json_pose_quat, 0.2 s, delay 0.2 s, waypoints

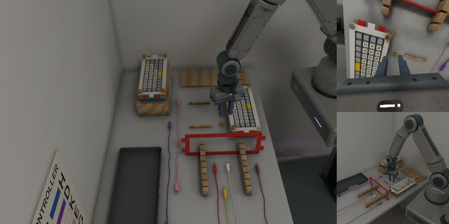R 470 9 87, 0 -1 -100, 98 21 -1, 26. Base. Camera 739 930 980, -4 -73 -68, -99 12 -7
{"arm": {"position": [0.470, 0.009, 0.087], "rotation": [0.000, 0.629, 0.777, -0.004], "gripper": 0.026}, "base": [0.000, 0.000, 0.000]}

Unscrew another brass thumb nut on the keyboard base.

{"arm": {"position": [0.463, 0.030, 0.086], "rotation": [0.003, 0.885, 0.466, -0.001]}, "base": [0.000, 0.000, 0.001]}
